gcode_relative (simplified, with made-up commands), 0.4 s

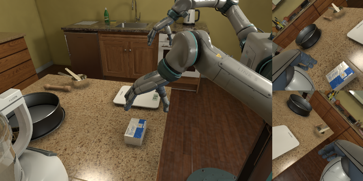R 530 -95 226, 0 0 -100, 94 35 0, 93, tips 15 -10 122, 21 103 119, 4 105 123, -13 105 119, -28 101 98. L 474 388 166, -1 -1 -100, -100 -2 1, 93, tips 15 10 122, 21 -103 119, 4 -105 123, -13 -106 120, -28 -102 98. Camera 367 809 482, 27 -81 -51, -95 -30 -2

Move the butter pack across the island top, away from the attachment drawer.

M2
